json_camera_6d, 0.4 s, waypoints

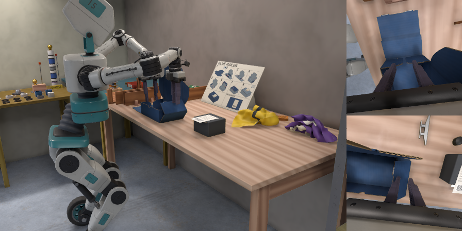R 15 -76 1704, 3 96 28, 51 23 -83, 26. L -132 -102 1926, 8 97 22, 86 -18 48, 51. Base. Camera 536, -2 -96 -29
{"right": {"position": [0.015, -0.076, 1.704], "rotation": [0.858, -0.170, 0.485, 0.513, 0.229, -0.827], "gripper": 0.026}, "left": {"position": [-0.132, -0.102, 1.926], "rotation": [-0.510, -0.149, 0.847, 0.857, -0.178, 0.484], "gripper": 0.051}, "base": [0.000, 0.000, 0.000]}

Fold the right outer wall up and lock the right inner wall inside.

{"right": {"position": [-0.009, -0.068, 1.752], "rotation": [0.857, -0.165, 0.487, 0.514, 0.237, -0.824], "gripper": 0.071}, "left": {"position": [-0.132, -0.093, 1.930], "rotation": [-0.508, -0.151, 0.848, 0.858, -0.169, 0.484], "gripper": 0.052}, "base": [0.000, 0.000, 0.000]}
